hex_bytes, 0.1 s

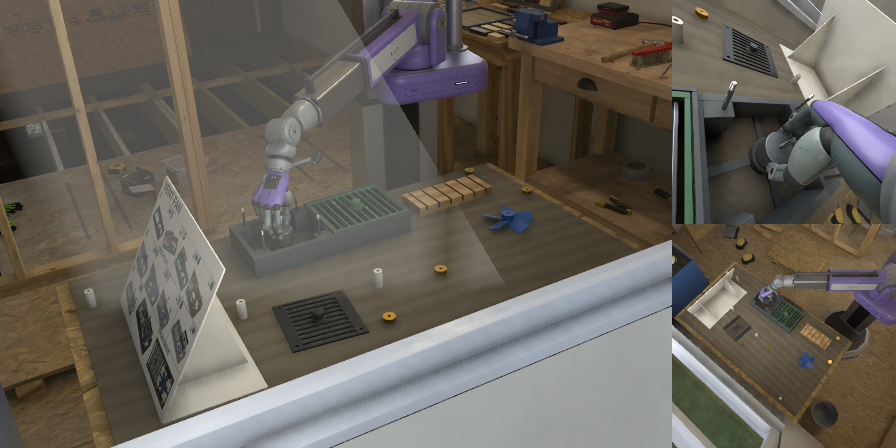R -186 807 1471, 2 100 -1, -33 -1 -94, 39, tips 15 19 122, 24 74 123, 5 72 123, -8 29 64, -17 31 57. Base. Camera 870, -3 48 88, 100 7 0

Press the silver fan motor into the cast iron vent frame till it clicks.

8007FE81A800800800BC4800800800800800800800800800800800800800800800800800800
